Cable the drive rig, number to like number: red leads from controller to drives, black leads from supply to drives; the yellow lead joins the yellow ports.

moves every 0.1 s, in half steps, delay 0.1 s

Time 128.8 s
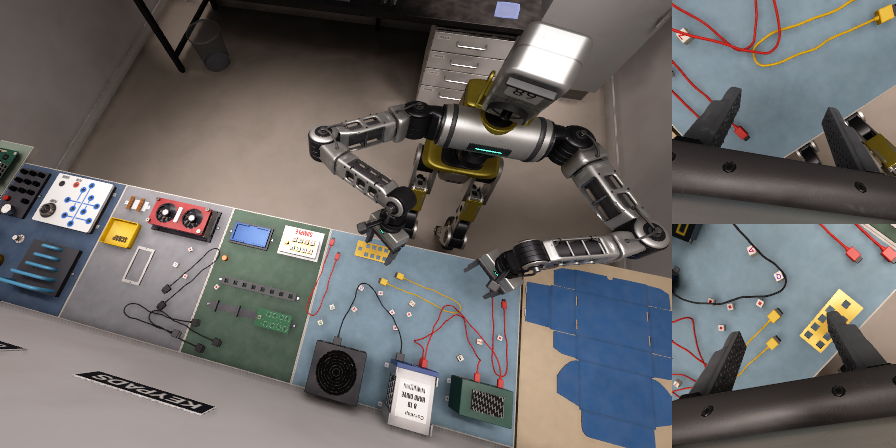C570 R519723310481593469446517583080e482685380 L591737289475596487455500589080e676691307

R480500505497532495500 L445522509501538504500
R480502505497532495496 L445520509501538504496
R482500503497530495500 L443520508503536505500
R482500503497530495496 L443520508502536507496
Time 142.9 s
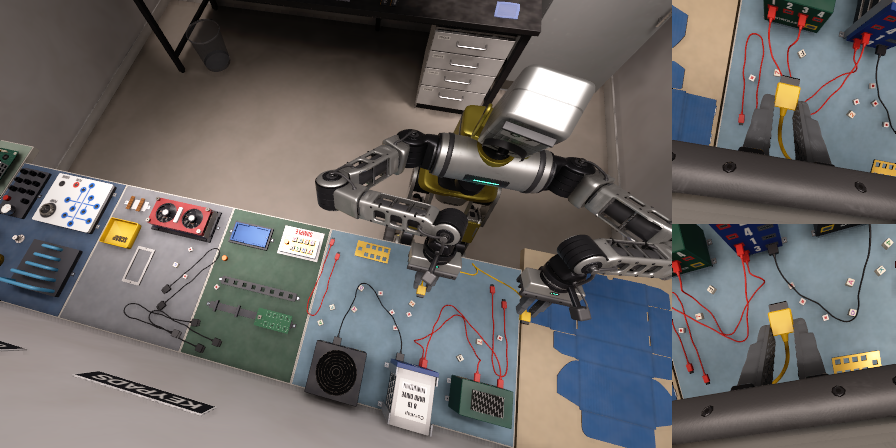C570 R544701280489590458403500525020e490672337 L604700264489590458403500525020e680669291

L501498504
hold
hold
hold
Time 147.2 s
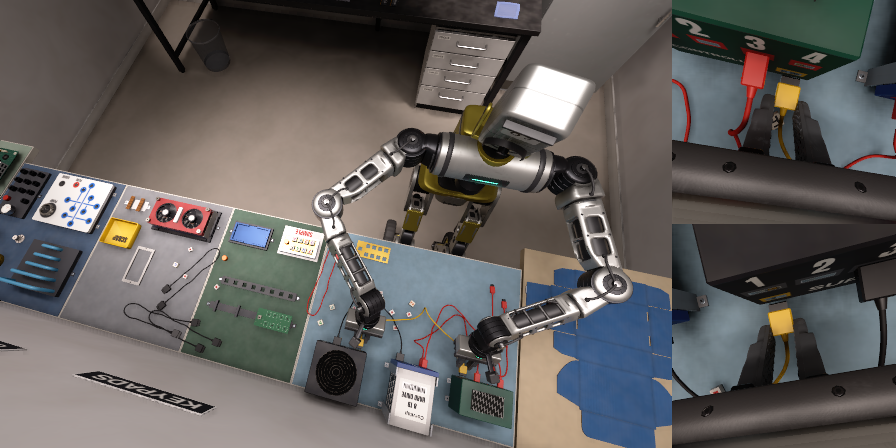C570 R506760249489590458403500524020e484702339 L582760231489590457403500524020e655699280

R498500491498500499500 L496500491
R496500484 L496500486498502501500e492492498
R495500480496500501500e506496493 L495500480496502501500e492492498
R495500476493500502500 L495500474494500500500e490500499
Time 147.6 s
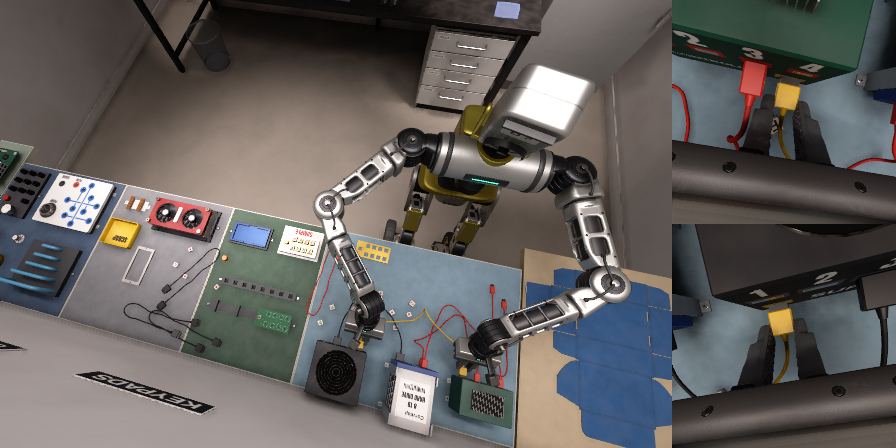C570 R506759248489590457403500524020e485703337 L582760229489590458403500525020e654699280

R494500471e506494493 L493502469493500502500
R495500476494500500500 L492500471493500504500
hold
hold
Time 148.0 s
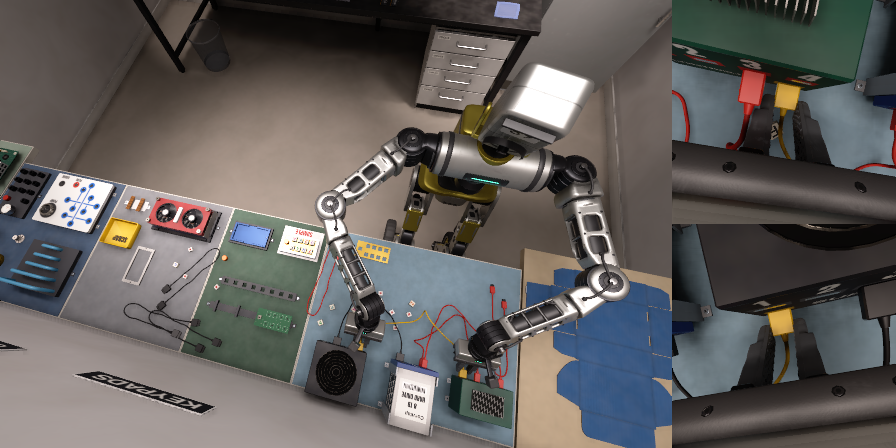C570 R505759246489589457403500524020e486702336 L582760228490589457403500524020e652698280

R493500475 L493500475
R492502471491500502500 L492502471493500502500
hold
hold
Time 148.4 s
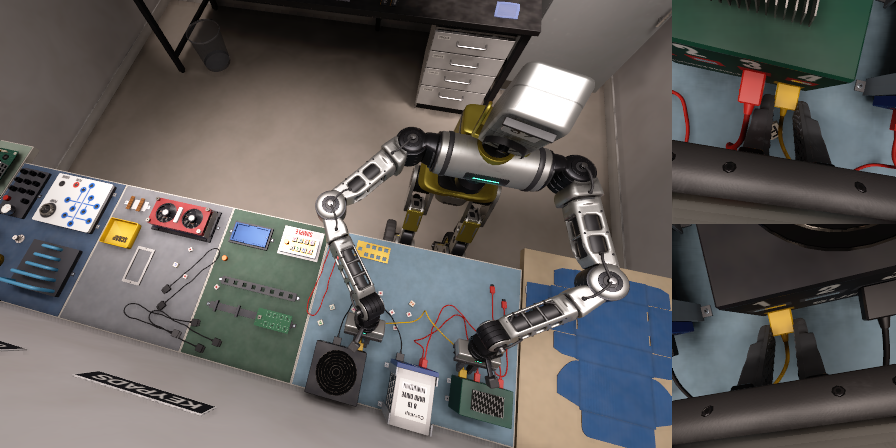C570 R505759246489589457403500524020e486702336 L582760228490590457403501524020e652699280

R495500480494500500500 L494502477495502503500
R498500487496500499500 L496500486498502501500
R500500494500500500500 L498500493499500502500
R500500500500500500500 L500500500502500501500
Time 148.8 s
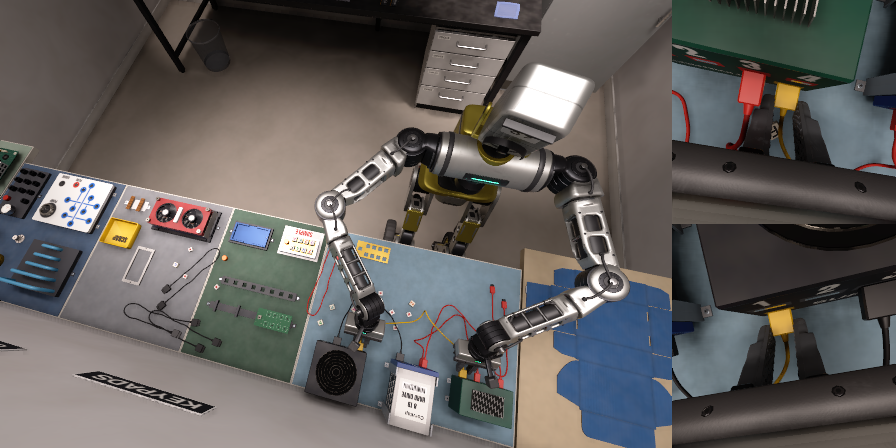C570 R505759246489589457403500524020e485702336 L582760228490590457403501524020e652698280

R499500502 L500500500
R499500502501500498500 L500500500
hold
hold
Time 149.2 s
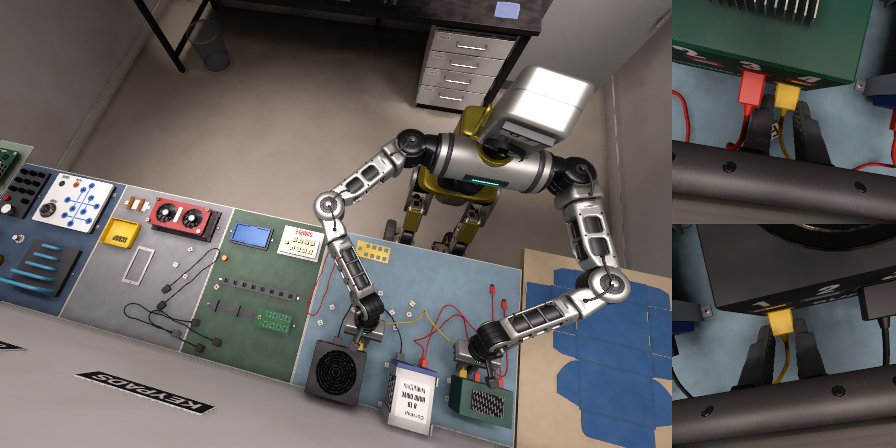C570 R505759246490590457403500524020e485702337 L582760228490590458403500524020e653698280

R499500502500502500510 L500500500500500500510
R499500502500502500503 L499500502500500500503
hold
hold
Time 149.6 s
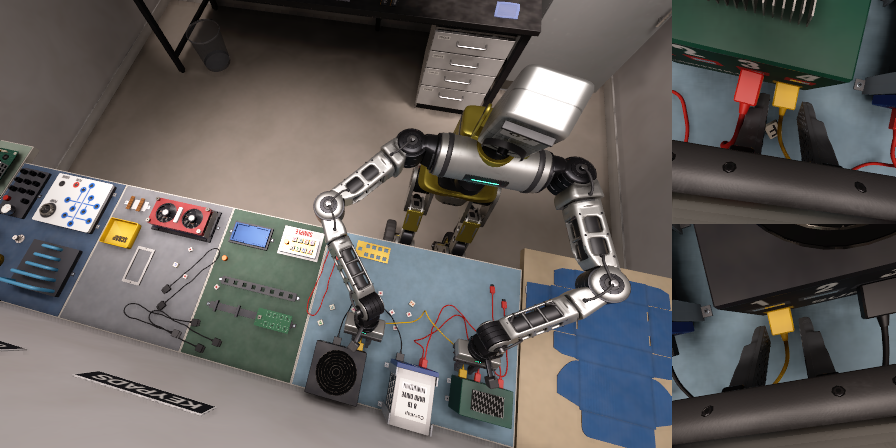C570 R505759247489590457403501525023e485702337 L582760228490590457403500524023e653698280

hold
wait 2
R501492502 L501492502
R502484507 L502484507
R504470514 L504470514
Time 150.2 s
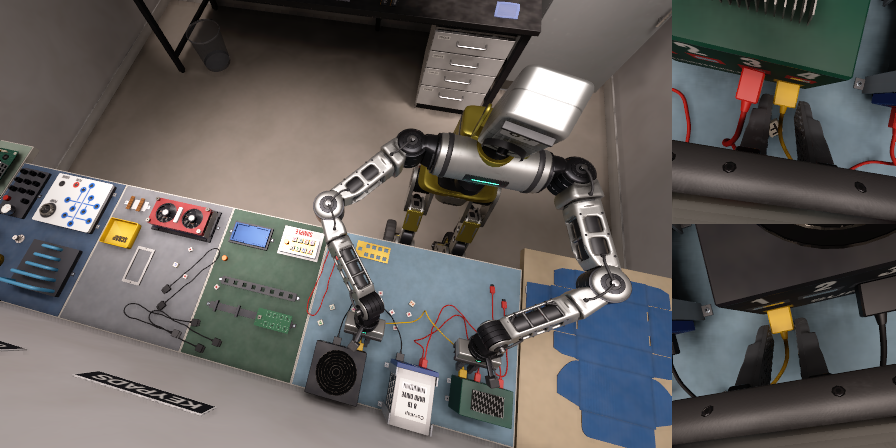C570 R505758247489590457403501525023e485702337 L582759229490590457403500525023e653698280

R506458523 L506458523
R510444536 L511442534
R515434548502500501516 L518434547500500500516
R522436554 L535436550
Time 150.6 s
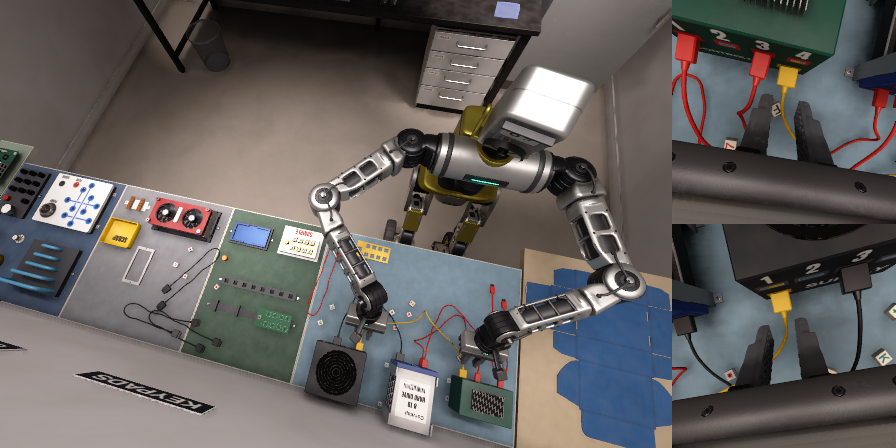C570 R507748253489590457403500525023e482698341 L584748235489590457403500525023e657693280

R527444556500500500525 L555444547500500500535
R532452555e486476527 L568452545
R534456556500500500521e489472524 L577456543502500501521
R536460554e492476519 L582458541
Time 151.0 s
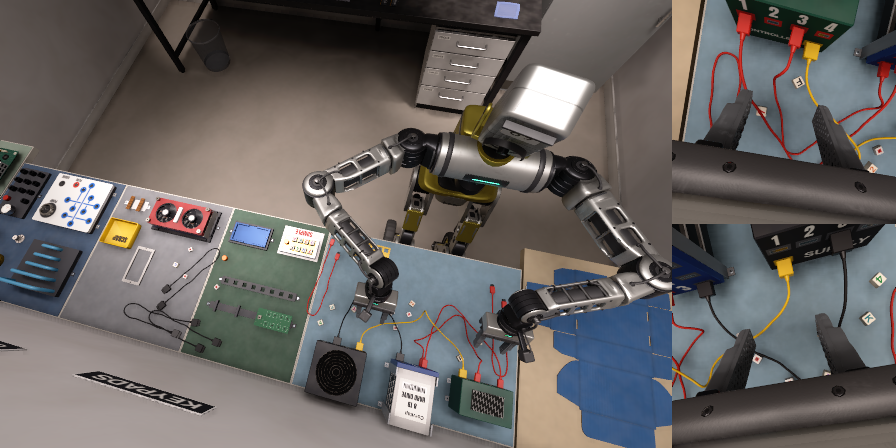C570 R513736266489590457403500525074e478693347 L596736245489590457403500525075e671687283

R536460554502500501520e494486515 L584460541502500499520
R537458552e494484513 L582458541
R535460552501500498509 L578460540500500500509
R527470541 L562470531
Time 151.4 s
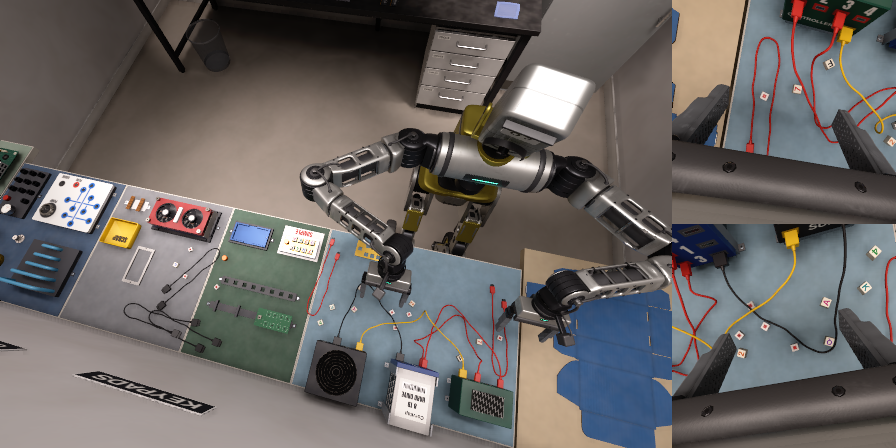C570 R522726278489590457403500525110e477689351 L614727254489590457403500525110e688684291

R517480526 L542480521
R507490512502500501500 L520490510
R503496503
L500500500
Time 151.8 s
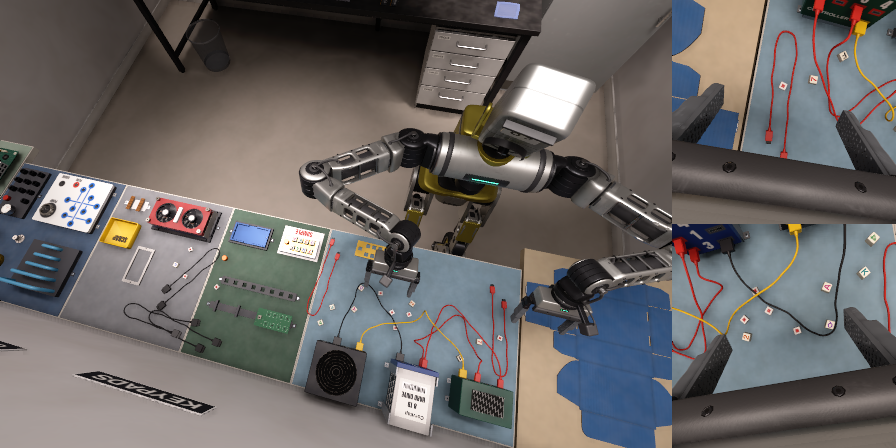C570 R525723283489590457403500525110e477686352 L622723258489590457403500525110e698683297

hold
B500500501
B500500510
B500500527
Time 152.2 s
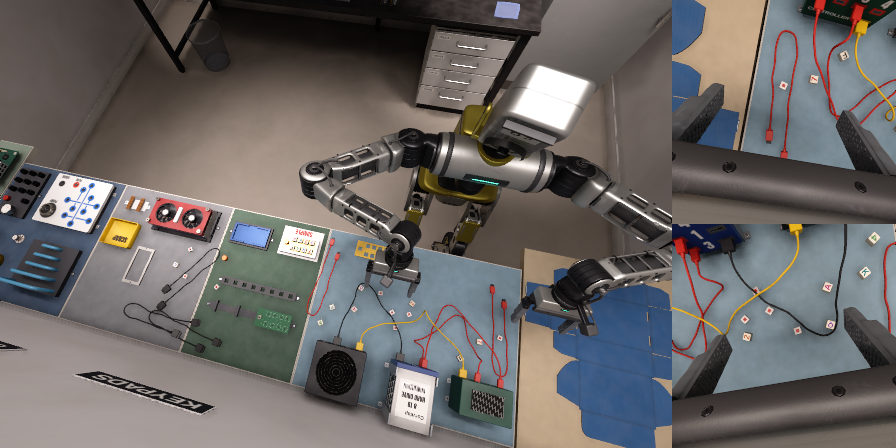C570 R525723282489590457403500525110e477686352 L622723258489590457403500524110e698683297

R502500499 L502500499 B500500544
L504500499 B500500556
B500500560
B500500556
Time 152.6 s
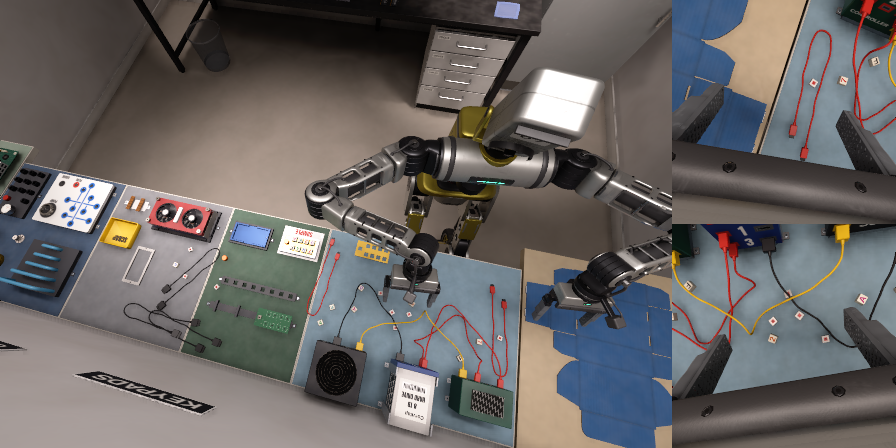C570 R540723272496590456401500511110e481686337 L640723262495590456401500510110e707683309

R500500500 B500500546
B500500530
hold
R496500501 L496500499
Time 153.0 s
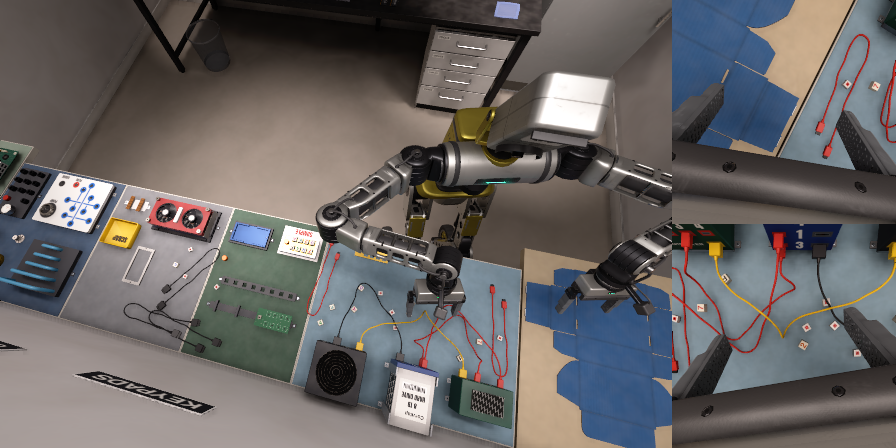C570 R554723266501590456400500499110e489686320 L654723268500590456400500498110e716683325

hold
hold
hold
R498500499501496502500 L498502499501506498500
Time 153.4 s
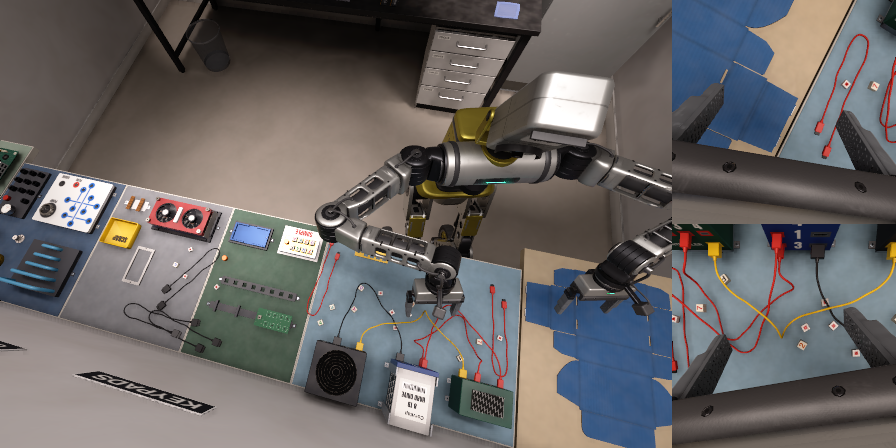C570 R553723266501590456400500499110e488686321 L653723267500590456400500499110e716683325

R496500501501490504497 L496504501502512494497
R494500500502482507500 L494508500505520491500
R492500500503478511500 L490510499508526488500
R492500500502474513500 L488512499508530488500
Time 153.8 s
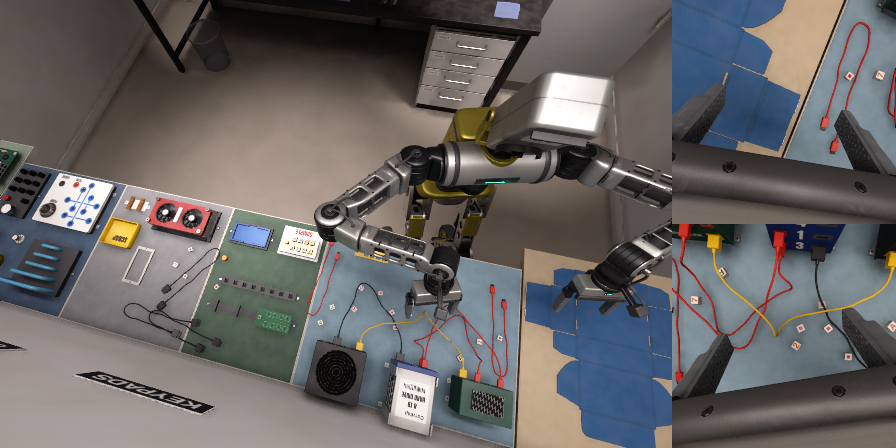C570 R552723266501590457401496489107e488687321 L652724268500591458401505510107e715683324

R492500500504472514495 L490512499506532487495
R492500500505472512500 L490512499506534487500
R492500500503472511500 L488512499506534485500
R490502499503472511500 L488512499508532488500
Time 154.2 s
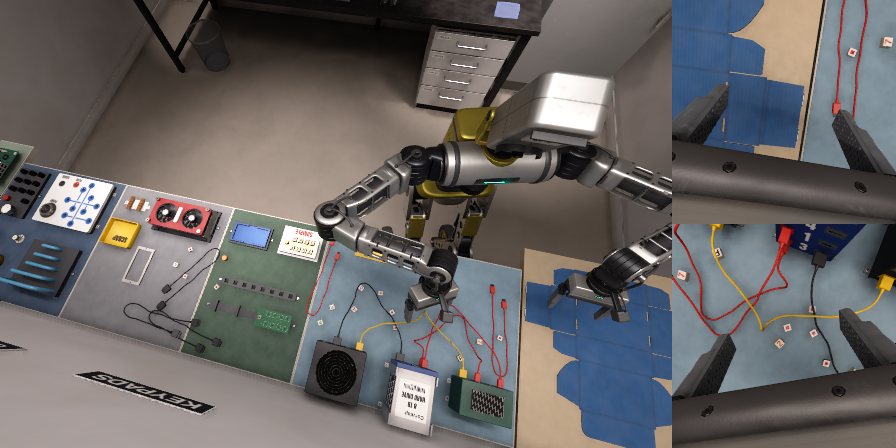C570 R550723266501592460406487468102e487687322 L649726267499593463407513535102e713684321

R490502499505472512495 L490512499508532488495
R490500499505472512500 L490512499508534488500
R490500499503472511500 L490512499507534490500e488492490
R489500501503472511500 L490510499505534489500e490494491
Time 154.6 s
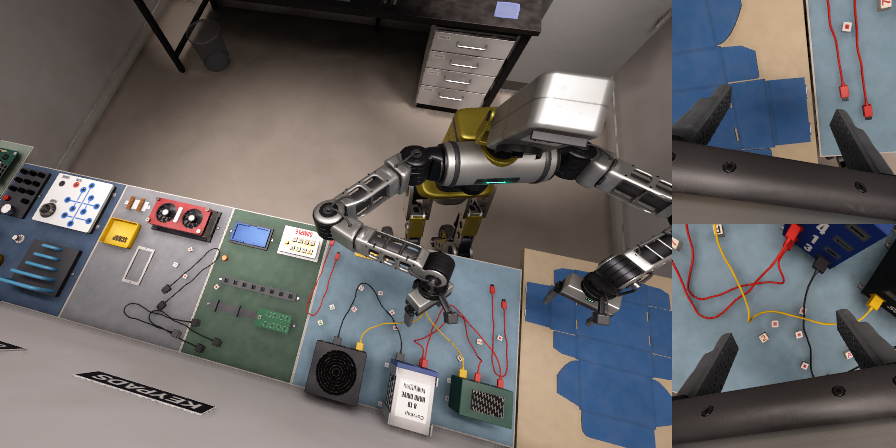C570 R548723266501593463417480448097e487687323 L647729267500595469421519558097e711684318

R491500502503470511495 L488510499505534489495
R492500500503470511500 L488512499507534490500
R490502499503472511500 L490512499507534492500
R490500499503472511500 L490512499507534492500
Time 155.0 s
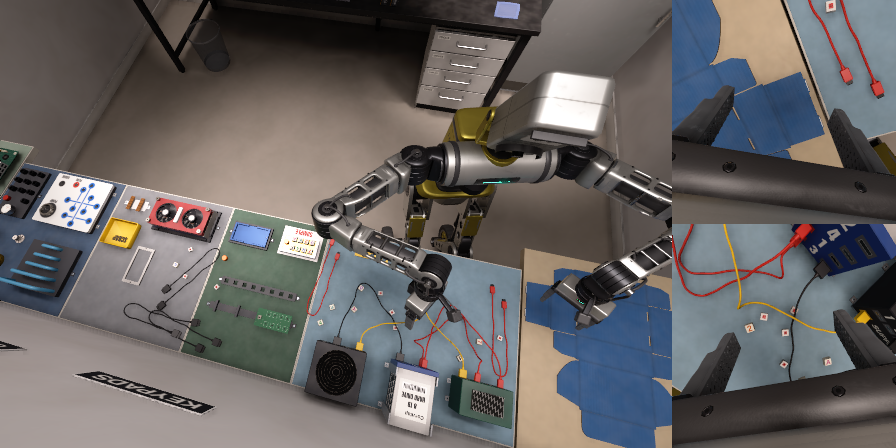C570 R546723266501594466432475431092e486687323 L644732267500596474441521578092e708684316

R489500501504472509495 L489512501507534492495
R489500501505472510500 L488512499507534492500
R492502500505470510500 L488512499507534492500
R492500498504470509500e499492504 L490512499508534494500
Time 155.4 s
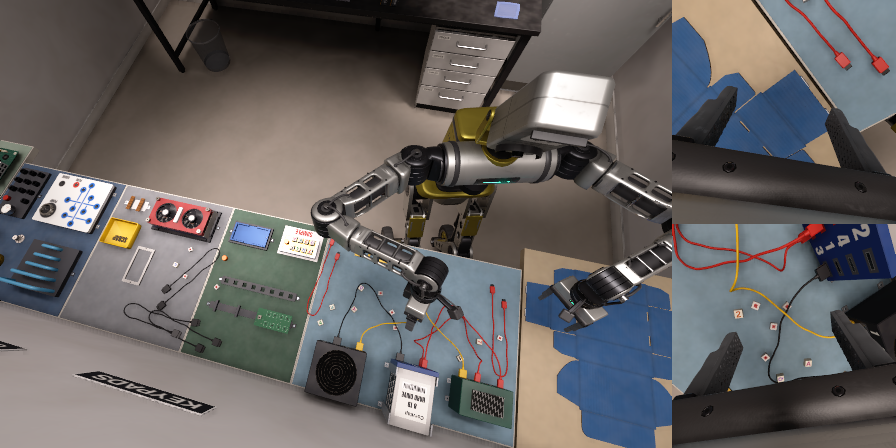C570 R543723266501595469451473417087e486687324 L642734267499598479464520591087e706685313

R490500499504472509495 L490510499508534494495
R489500501502472509500 L490510499506534493500
R492500500502472509500 L490510499506532495500e490496493
R496500501503482505500 L494508500503520497500
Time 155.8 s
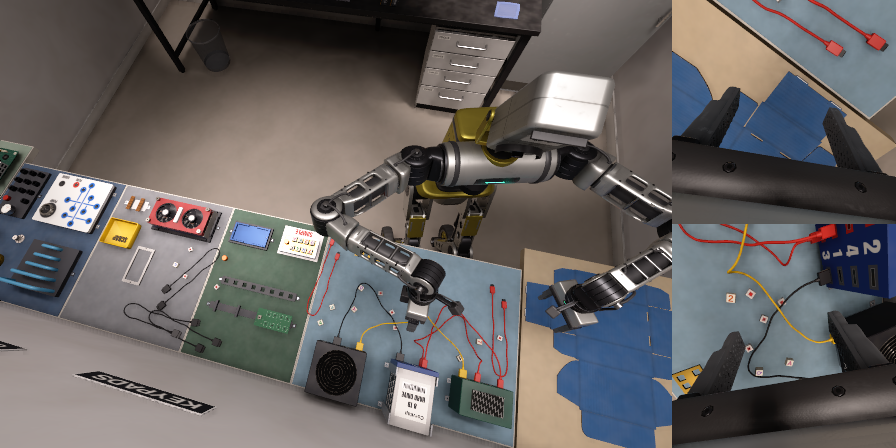C570 R541723266501596471473473408082e485686325 L640737267499599484490515598082e703686311

L498502499
R500500500 L500500500500502500500
hold
hold
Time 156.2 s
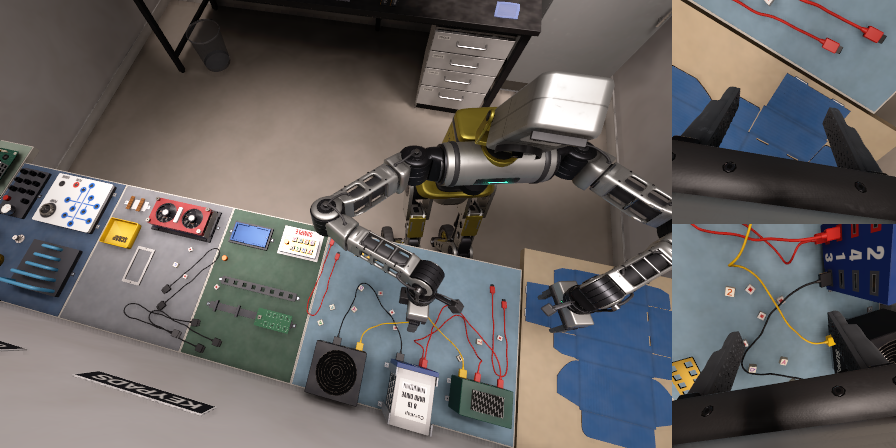C570 R541723266501596472478473406082e485686325 L639737266499599485497515599082e702685310

R496500499501488504497 L496504501502514499497
R492500500502474507495 L490510499506530495500
R489500501504470507500 L488512499507536496500
R489502501504470507500 L488512499507534496495
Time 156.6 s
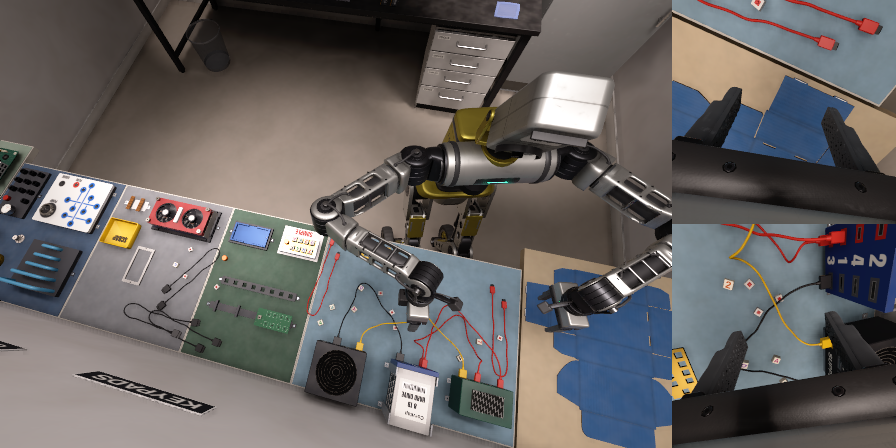C570 R540723266501596474491474404077e485687325 L638739266499599488512512599079e701686309

R492502500504470509500 L490510499507534496500
R490500499504470509495 L489512501507536498500
R490500499504470507500 L487512500506536500500
R492500500505470506500 L488510499506536500495
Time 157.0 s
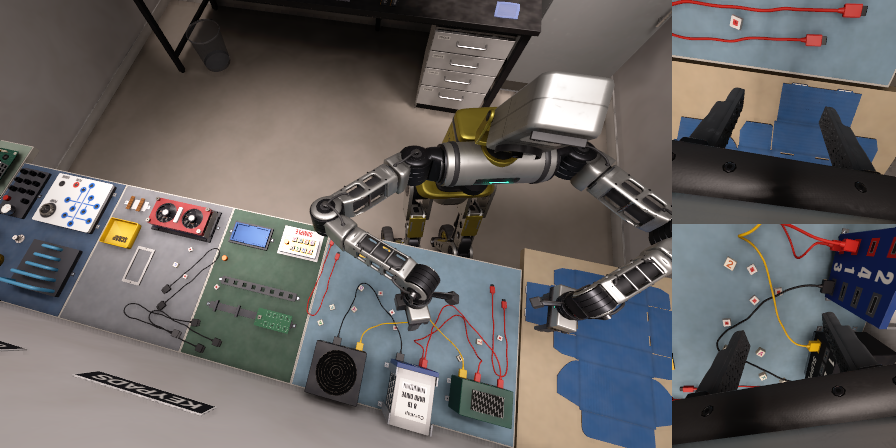C570 R538723266501597477515477404072e485687325 L635741266499600494538506592074e698687307

R492500500503470505500 L488510499505536497500
R489500501502470507495 L490512499505536497500
R489500501504472507500 L490512499506536500500e488502492
R490500499504472507500 L490510499506534500495
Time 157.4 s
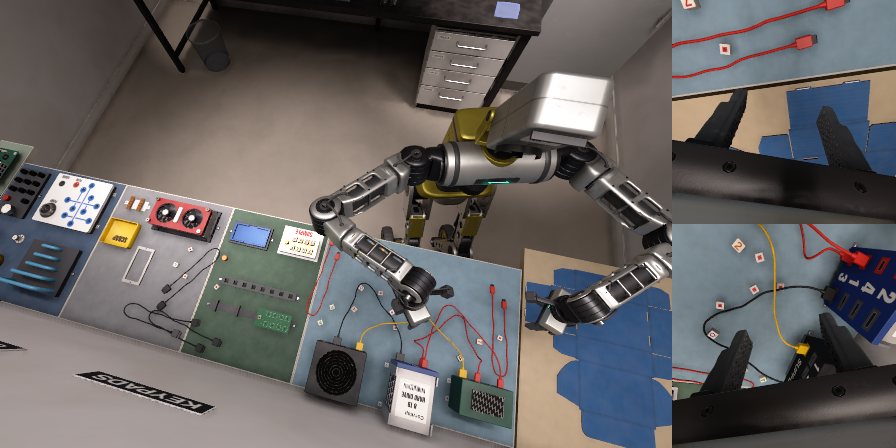C570 R535723266501598480538481409067e484688326 L633744266499600499562501579069e695689305

R490500499503470505500 L490510499506534500500
R490500499503468505495 L488512499508536502500
R492500500503470505500e499494502 L488512499508536502500
R492500500505470506500 L490512499506536502495
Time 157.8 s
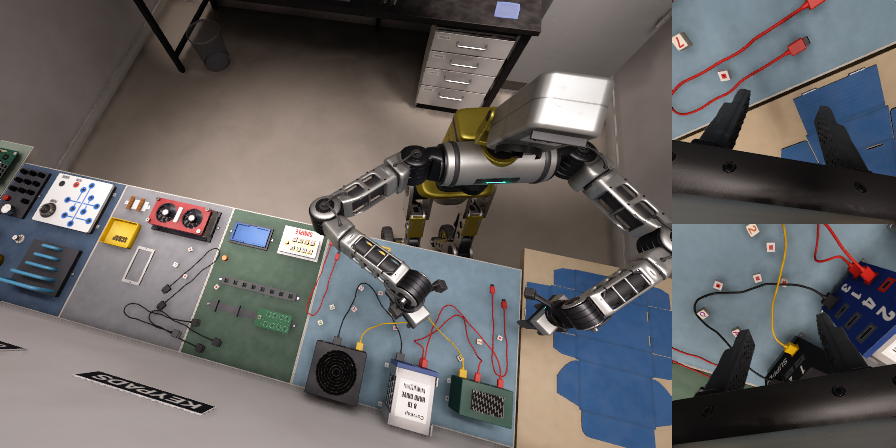C570 R533723266501598483558485420062e484688326 L630746266499600505581498559064e692691303

R489500501505470506500 L490510499505536504500
R489502501503470505495 L490510499505534504500
R490500499503470505500 L487512500507534504500
R490500499503470505500 L487512500507536504495
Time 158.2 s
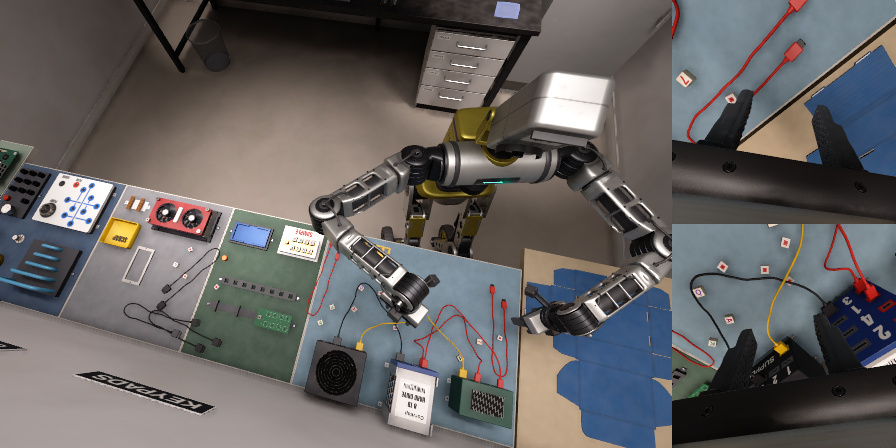C570 R531723266501599485576490435057e484687326 L628749266498599510593498535059e689693301

R492500500503470503500 L490512499505536504500
R492500500503470503495 L490510499505534504500
R492500500503470503500 L490510499507534506500e483504493
R492500500503472503500 L490510499507532506497
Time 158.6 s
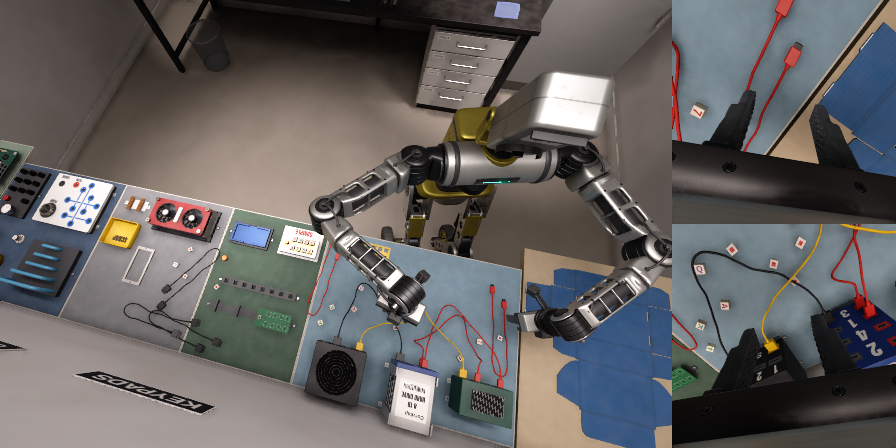C570 R529723266501599488589493454052e484688326 L625751266498599515600500509054e685695300

R494500500503480503500 L492508498503524503500
R496500501501486502500 L496504499501516502500
L498502501
hold
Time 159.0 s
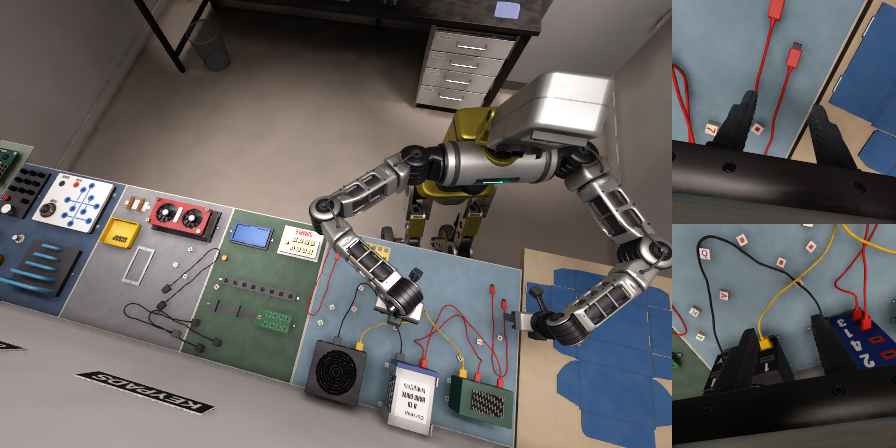C570 R528723266501600490594496468052e484688326 L624752265498598518600503493051e683696299

L500500500
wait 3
L502510509509502498494
L505524520518504497481
L505536533524508495500
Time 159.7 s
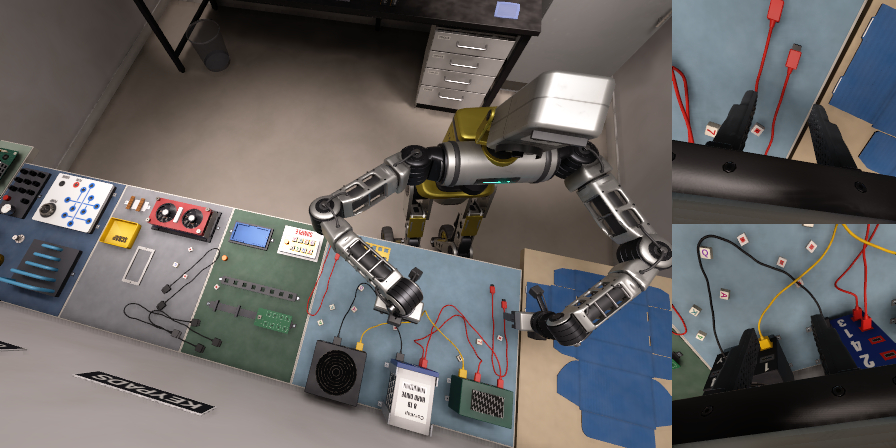C570 R528723266501600490594496467052e484688326 L624753266499598521600503492045e682697298

L505544539529508494493
L506546535527508493500
L505546524520506495500
L502540513511504497500
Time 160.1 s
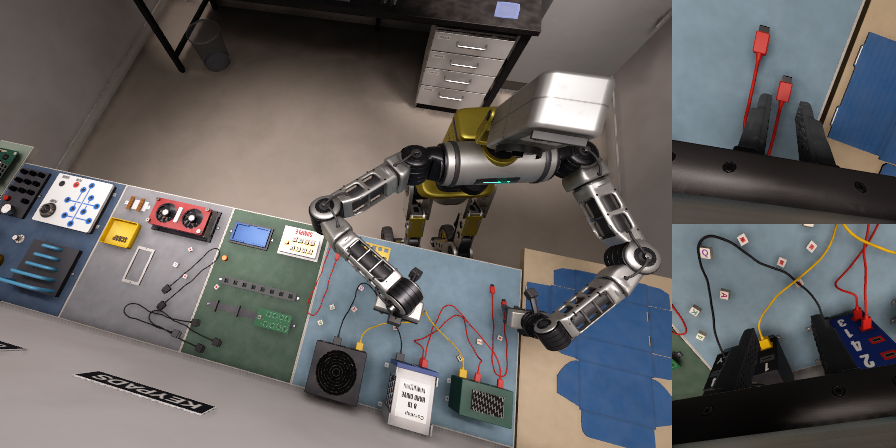C570 R528723266501600490594496467052e484688326 L626762274505592539599500487025e678703297

L501532504
L500522500500500500500e496502499
L500512500e502496501
L500504500
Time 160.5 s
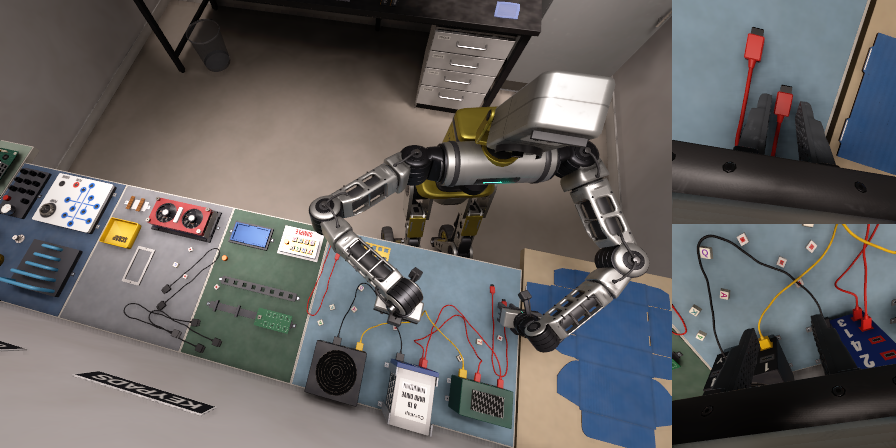C570 R528723266501600490594496467052e484688326 L626769276507589544599500485025e676707297

R500500500
hold
hold
L500502500500500500475
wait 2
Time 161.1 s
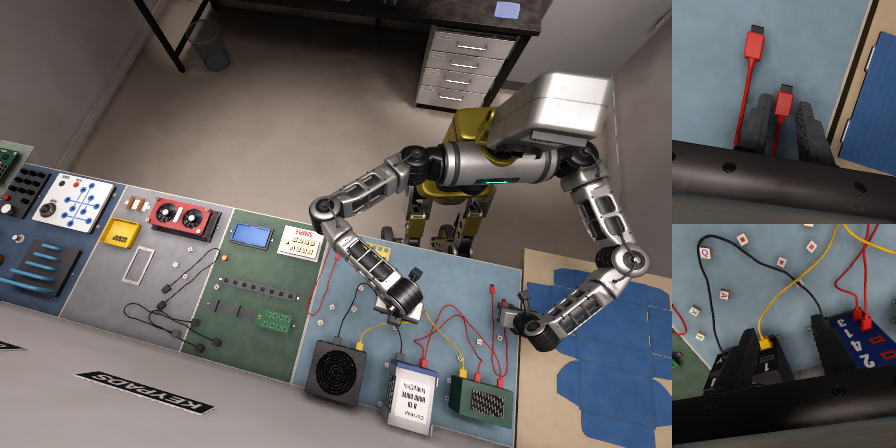C570 R528723266501599490594496467052e484688326 L626770275506590544599500485020e676707297

hold
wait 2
L501494498
L501484496498500499500
L506464487494502500500
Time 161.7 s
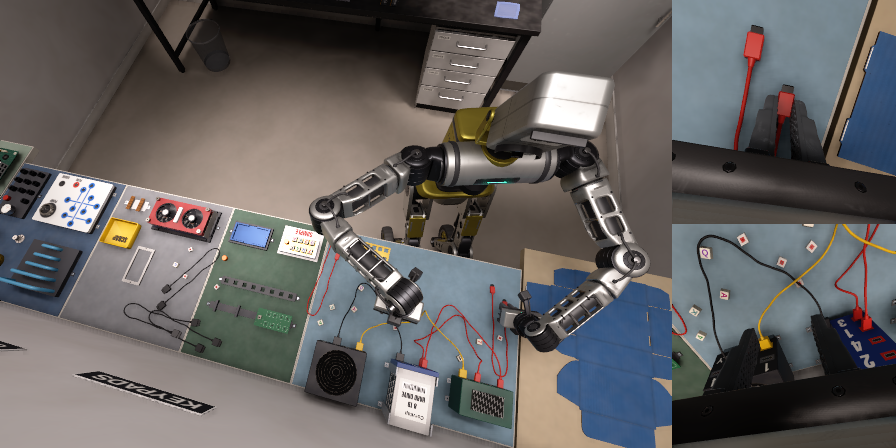C570 R528723266501600490594496467052e484688326 L626769275507590544599500485014e676706297

R504500501 L513450477491506502500
R512504501502498501500 L525450464484510504500
R522508502504498499500 L538460457476512503500
R532510505506496500500e513492483 L546472457472514504500
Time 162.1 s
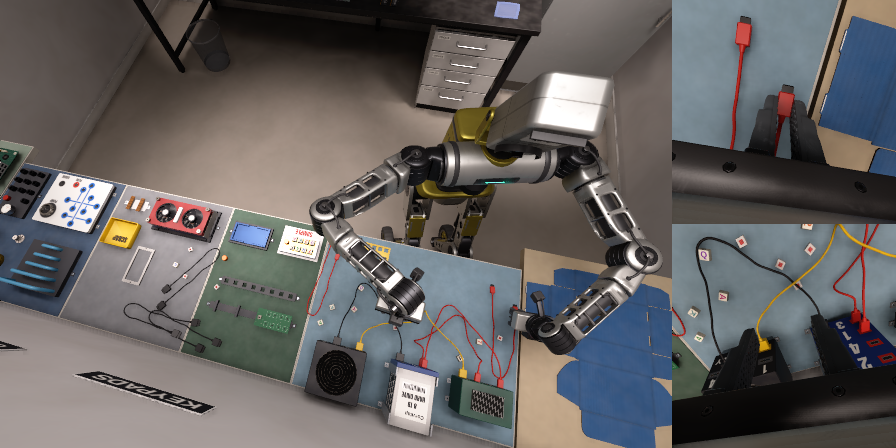C570 R530724266501600491595496468052e485688325 L630759269507594534598500480014e679701297

R540512505506496500500 L551484461470518504500
R544514507508496500500 L554490459470518502500
R546516507508494500500 L552490457468518501500
R550516506508494500500 L550492450468518501500
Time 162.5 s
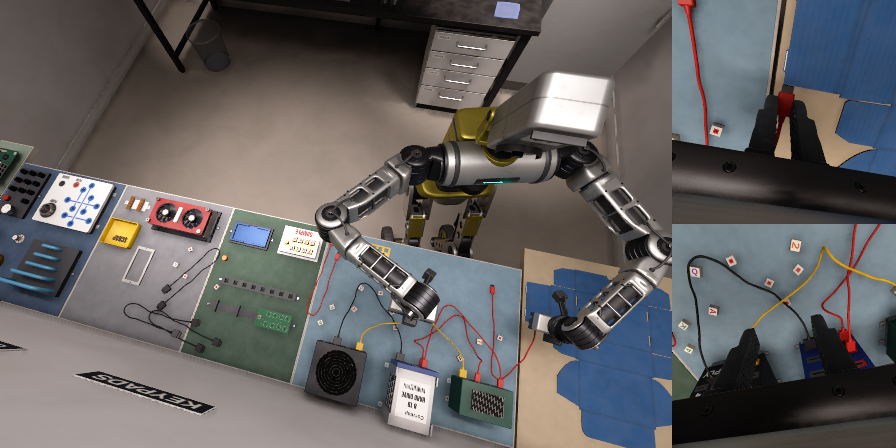C570 R538727268501600497596498471052e488687321 L641756260508599511595496468014e689697301

R556516508510494501500 L548494443470516502500e534488520
R560518509510494501500 L546496436470516502500
R562520508511494499500e537498465 L542496435469518499500
R568522510509494498500 L538496442473516498500
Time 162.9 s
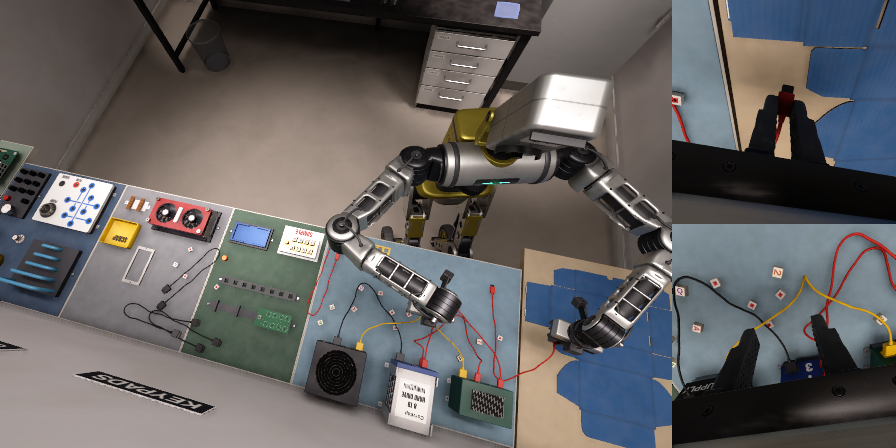C570 R551731269501600504597500475052e495688313 L651754247506599487590489457014e697695306

R574524511509494498500 L531498451477512500500
R583528510509492496500 L522500469485508500500
R591528510506490495500 L511500484494504500500
R595530511504490495500e563508464
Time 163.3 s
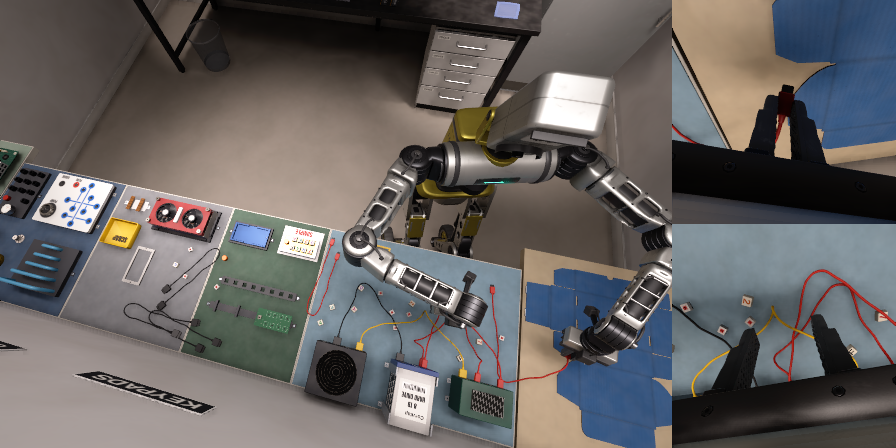C570 R568736271502599511598500481052e505689305 L657754238505596473586482452014e700695308

R597532512506492493500 L500498500498500499500
R599530510506490493500
R599530512504490495500 L500500500
R599532512504490495500
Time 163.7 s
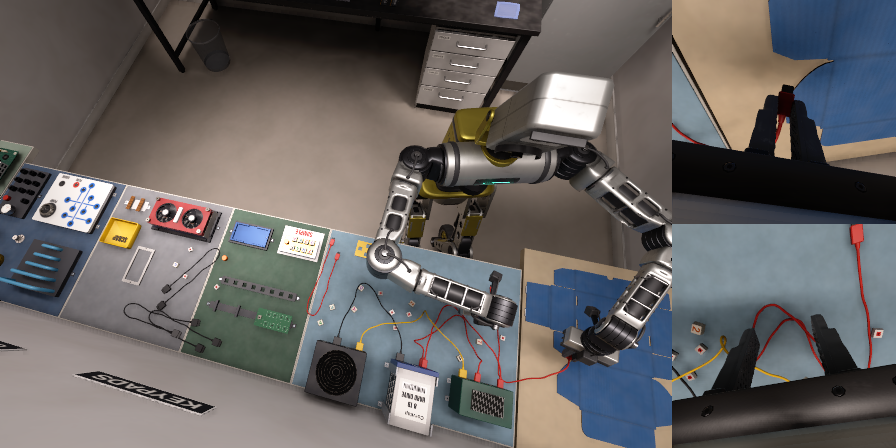C570 R590743274505599516599497488052e520692297 L657754238505596472586481452014e701695308

R599532510504490493500e580514482
R595530509504492493500
R586526511504492495500
R566520509503494497500
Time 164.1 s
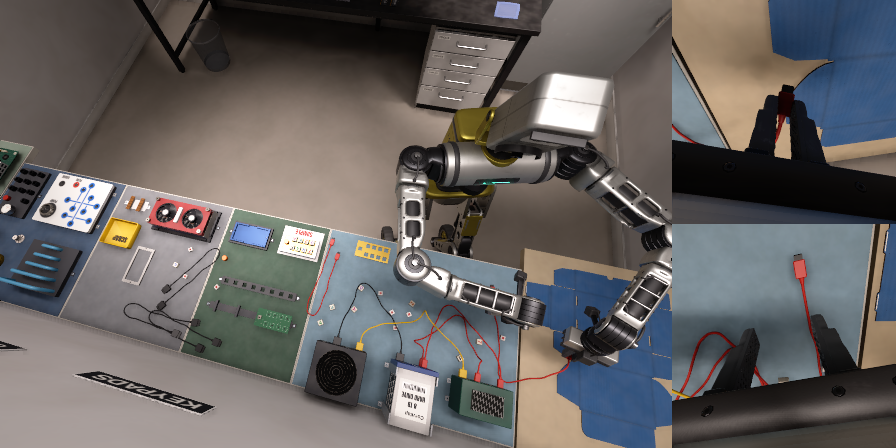C570 R611750276508598519600493495052e538696293 L657754238505596472586481452014e701696308

R543514504501496496500
R520506502
hold
R500500500500500500500
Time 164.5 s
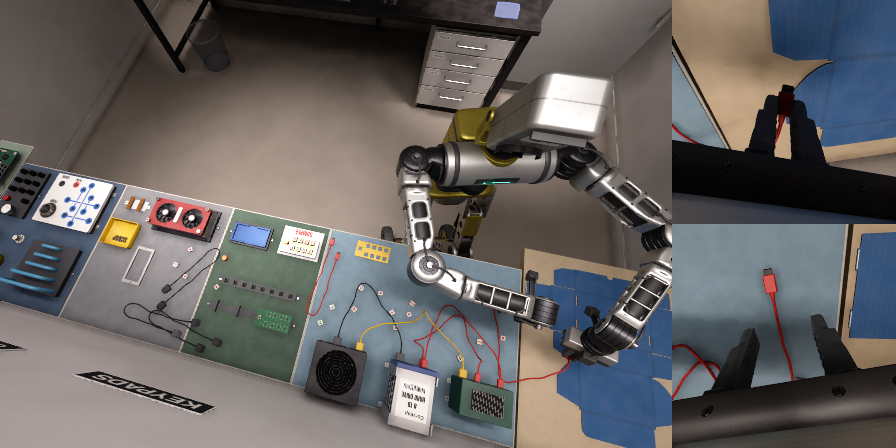C570 R619752277509597521600491497052e547699293 L657754238505596472586481452014e701696308

hold
R499502502502500501493
R499510510508500502500
R498522522515502504487
R496536534523502507500
